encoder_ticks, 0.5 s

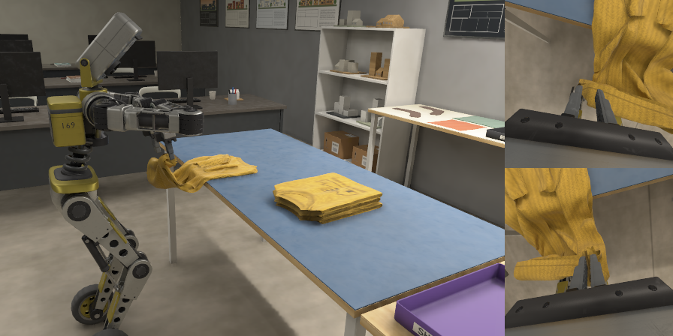R joints 89 40 -90 138 -101 92 98, 305 -110 123, 18 0 -98, 0 -100 0, 7. L joints 72 40 -81 137 -111 99 94, 308 111 92, 17 -1 -98, 0 -100 1, 25. Torso joints 379. Base. Camera -185 -1729 646, 45 83 -32, 88 -47 3
3058,2500,1026,3623,895,3095,3165,7,2865,2504,1129,3611,779,3169,3116,25,379,0,0,2048

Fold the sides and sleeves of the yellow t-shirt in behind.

3110,2499,1086,3581,975,3123,3123,7,2877,2509,1141,3604,795,3173,3104,40,379,0,0,2048
